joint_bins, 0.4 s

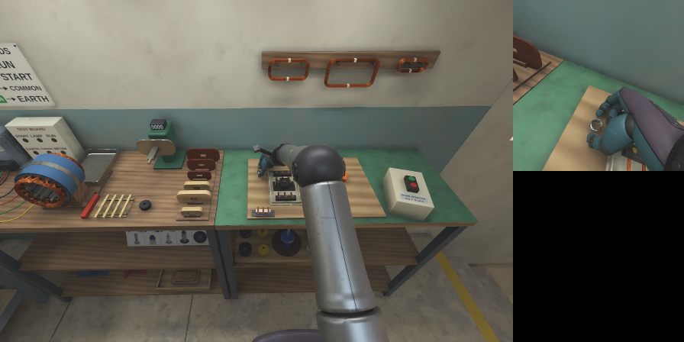R joints -10 63 -4 62 -130 -22 152, 763 185 29, -3 37 -93, 100 7 0, 21, tips 15 22 124, 15 72 125, 6 43 73, -10 41 64, -22 41 58. Torso joints 660. Camera 26 159 730, 72 4 -69, 6 -100 0

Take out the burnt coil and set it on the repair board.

125 111 119 135 123 117 138 56 128 128 128 128 128 128 128 129 129 128 128 129 129 127 129 128
